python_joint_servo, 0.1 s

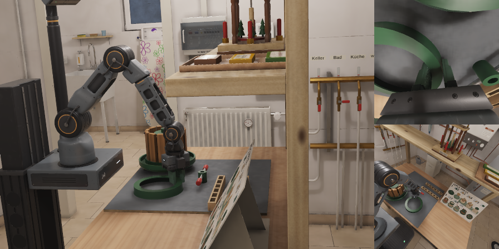R joints 0 35 117 0 28 -131, 458 -1 36, 0 0 -100, 76 65 0, 26. Torso joints 585. Base. Camera 875 -1728 657, -20 95 -22, 98 19 -6
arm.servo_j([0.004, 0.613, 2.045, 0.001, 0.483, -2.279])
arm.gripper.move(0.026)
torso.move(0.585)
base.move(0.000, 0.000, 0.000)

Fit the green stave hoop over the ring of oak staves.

arm.servo_j([0.004, 0.592, 2.051, 0.001, 0.497, -2.271])
arm.gripper.move(0.015)
